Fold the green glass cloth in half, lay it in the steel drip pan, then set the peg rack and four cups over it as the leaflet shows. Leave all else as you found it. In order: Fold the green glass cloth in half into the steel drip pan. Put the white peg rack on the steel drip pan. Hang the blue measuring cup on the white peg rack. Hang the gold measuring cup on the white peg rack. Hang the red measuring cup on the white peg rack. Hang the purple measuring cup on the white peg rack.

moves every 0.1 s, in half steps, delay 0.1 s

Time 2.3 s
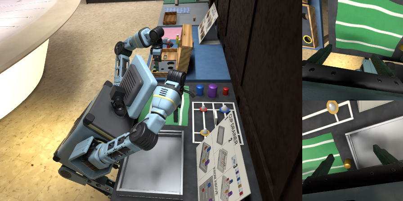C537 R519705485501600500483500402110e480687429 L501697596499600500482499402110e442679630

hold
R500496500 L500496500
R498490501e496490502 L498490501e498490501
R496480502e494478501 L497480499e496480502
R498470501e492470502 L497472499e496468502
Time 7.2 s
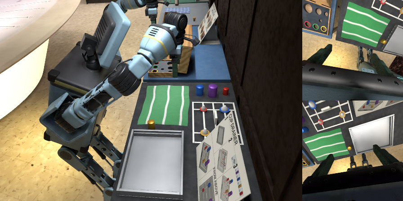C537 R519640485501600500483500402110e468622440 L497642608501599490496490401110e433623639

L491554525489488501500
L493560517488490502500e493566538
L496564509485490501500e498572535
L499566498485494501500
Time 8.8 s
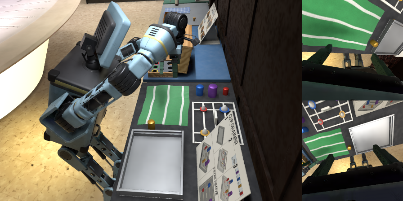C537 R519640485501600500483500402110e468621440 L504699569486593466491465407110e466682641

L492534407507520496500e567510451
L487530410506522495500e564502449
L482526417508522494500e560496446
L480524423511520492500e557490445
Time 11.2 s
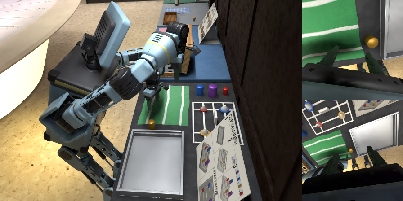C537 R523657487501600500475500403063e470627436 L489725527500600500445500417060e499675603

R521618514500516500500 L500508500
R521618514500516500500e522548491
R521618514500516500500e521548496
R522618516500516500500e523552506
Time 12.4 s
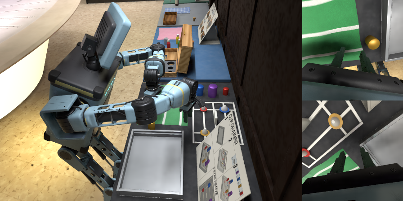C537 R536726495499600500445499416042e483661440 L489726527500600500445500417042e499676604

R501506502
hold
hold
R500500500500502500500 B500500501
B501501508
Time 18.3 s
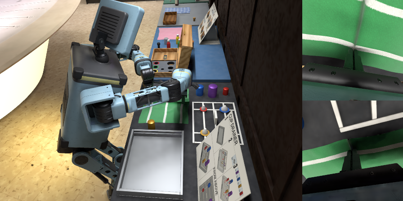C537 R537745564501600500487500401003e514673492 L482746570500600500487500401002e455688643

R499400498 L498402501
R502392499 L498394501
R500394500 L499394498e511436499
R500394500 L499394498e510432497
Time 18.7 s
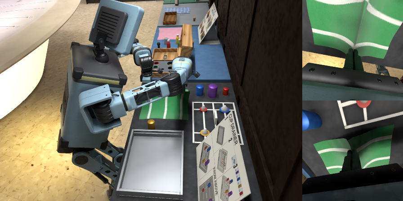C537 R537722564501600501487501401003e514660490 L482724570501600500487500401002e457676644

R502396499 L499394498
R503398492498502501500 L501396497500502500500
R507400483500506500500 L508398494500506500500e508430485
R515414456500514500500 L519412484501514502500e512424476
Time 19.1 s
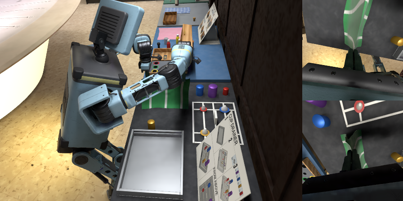C537 R537699562500600500485500401003e512649489 L482700570501600500485500401002e458662642

R521432428500522500500 L530432471501522502500e518430466
R527452409500528500500e510466420 L540450461500528500500e523446458
R528468402498532501500 L548462462500532500500e529464456
R524474404498538501500 L552470470500538500500e526476459
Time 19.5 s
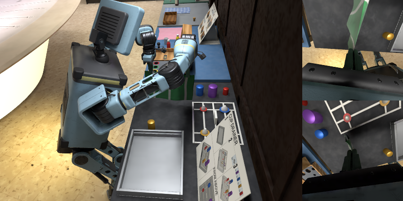C537 R543687544501600500465501406003e514641472 L491688562500600500465500406002e464649633

R520480408498542501500 L556478482500542500500e519478467
R513482421500544500500 L556482495499544498500e513484477
R507492435500544500500 L555490505499544498500e512500485
R503494453500540500500 L548494511502538499500e508496489
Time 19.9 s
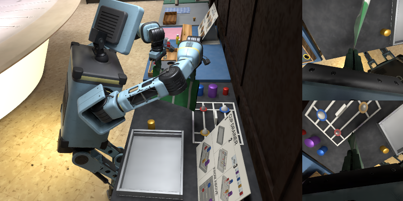C537 R546684526501600500437501422003e514638456 L503684560500600499437499422002e467647627

R499496467498532501500e499494480 L541496515502532499500e502484490
R498498479498524501500 L532496513502526499500e501490493
R497504486500518500500 L521498509500518500500e501498497
L512498505e500500500
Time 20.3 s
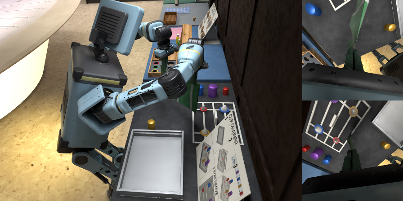C537 R545684521500600500423500437003e513638451 L510683563500600500423500436002e468645626

R499500498500502500500
hold
hold
hold
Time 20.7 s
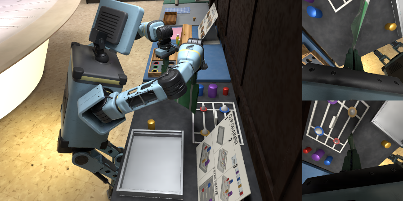C537 R545684521500600500422500437003e513638451 L511683563500600500422500437002e468645626

hold
B500500495
B500500485
B500500474
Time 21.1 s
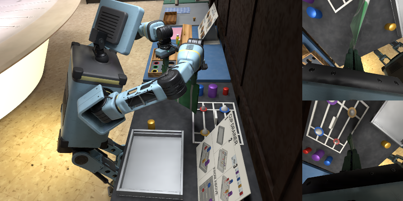C537 R545684518500600500421500439003e512637449 L512683561500600500421500438002e470645624

B500500463
B500500453
B500500445
B500500438
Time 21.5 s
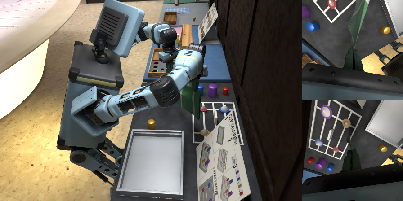C537 R544684499500600500413500450003e501638435 L517683546500600500414500450002e484645615

B500500431
B500500426
B500500424
B500500423
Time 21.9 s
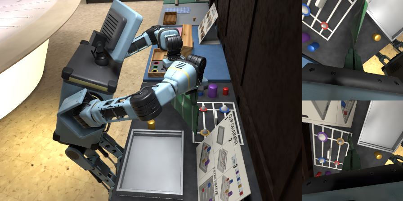C537 R537684469500600500404500471003e481638416 L520683521500600500405500470002e504645595

B500500423
B500500425
B500500429
B500500435
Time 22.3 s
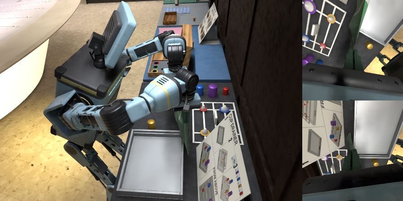C537 R522684440500600500400500493003e456638402 L518683495500600500400500493002e519645571

B500500442
B500500449
B500500459
B500500469
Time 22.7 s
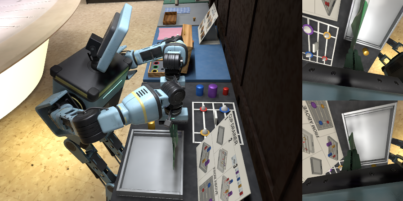C537 R509684423500600500400500509003e437638395 L513683477500600500400500509002e526645552

B500500480
B500500491
hold
hold
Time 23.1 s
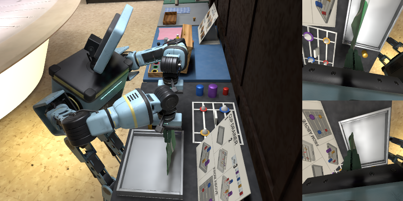C537 R505684419500600500401500513003e432638394 L512683473500600500401500512002e527645548

hold
hold
hold
R500500500 L500500500
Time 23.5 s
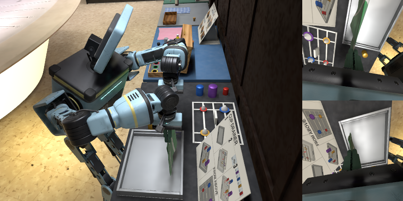C537 R505684419500600500401500513003e432638394 L512683473500600500401500512002e527645548

hold
hold
hold
hold
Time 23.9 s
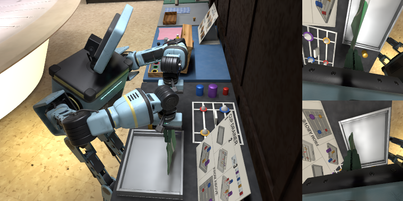C537 R505684419500600500401500513003e432638394 L512683473500600500401500512002e527645548

hold
hold
hold
hold
R517518493 L517518493
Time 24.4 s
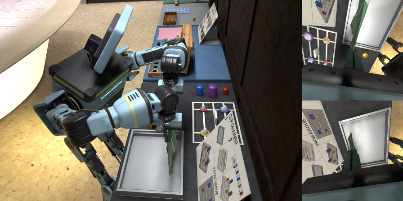C537 R505684419500600500401500513003e432638394 L512683473500600500401500512002e527645548

R534538487 L534538487
R536562486 L536560486
R524572490500498500500 L522572491
R494576497 L495576498
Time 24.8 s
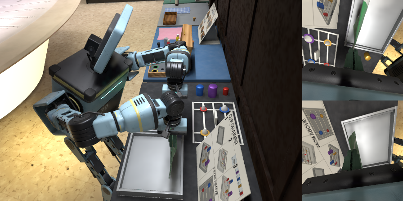C537 R511694417500600500401500512003e437644395 L518693471500600500401499512002e529652547

R465572502 L465574502e507530505
R446568505 L446570505e504524500
R438564507 L440564506
R437564508e458516468 L438564507
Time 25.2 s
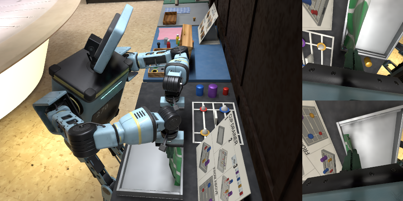C537 R503709418500600500401500512003e430650388 L510709472500600500401500512002e530659546

R438562507 L438562507
R437560508 L437562508
R437560508 L437560506
R435560509 L436562506e494526476
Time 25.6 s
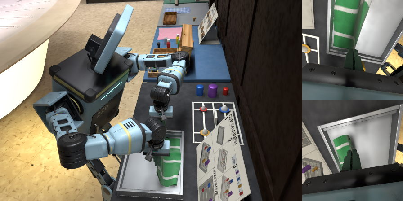C537 R489723419500600500401500512003e422654382 L496723473500600500401500512002e530666542

R434560507 L434560507
R434558507 L434558507
R432560508 L434560507
R437556508 L436558506
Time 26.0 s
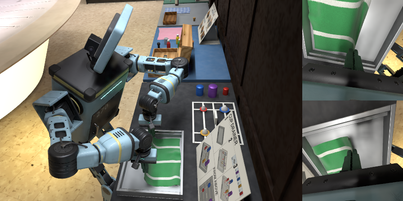C537 R475737421500600500401500512003e414660377 L481736475500600500401500512002e528673535

R438554507 L438556507
R449544506e475518491 L451544505
R464530505e487508496 L466532504
R481516503 L481518503
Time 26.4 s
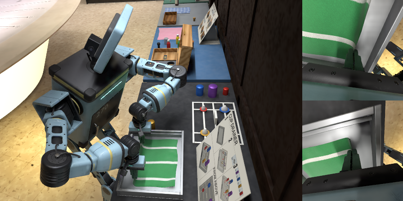C537 R463747422500600500401500512003e408664375 L469747476500600500401500513002e525680529

hold
hold
hold
hold
hold
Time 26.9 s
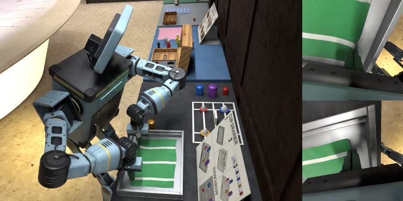C537 R461749423500600500401500512002e408664375 L468749477500600500401500513002e524680528

R500502500500500500540 L500500500500498500540
R500498500500500500540 L500496500500500500540
R491480500500500500540 L494476501500500500538e499478494
R487460500500500500528 L491452505
R494442501 L518442513
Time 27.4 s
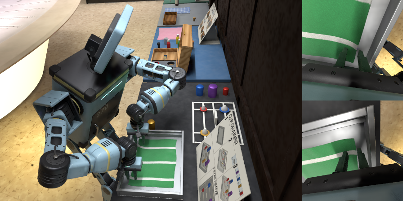C537 R460746423500600500401500512040e405663375 L467745477500600500401500512044e525676528

R503434501 L559446523
R510444502 L593458535
R512462501 L610472542
R508480498 L616480541
